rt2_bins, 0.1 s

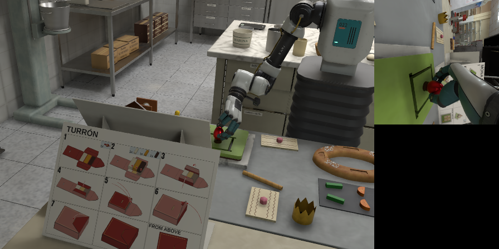R 492 -358 71, 38 -51 -78, 81 59 1, 32, tips 15 23 124, 24 70 125, 6 69 125, -10 43 56, -22 42 51. Base. Camera 1674 -39 730, -83 -31 -46, -38 92 5

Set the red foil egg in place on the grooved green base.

0 128 128 126 128 128 128 208 128 128 128 128 128 128 128 128 128 128 128 128 128 128 128 128 128 128
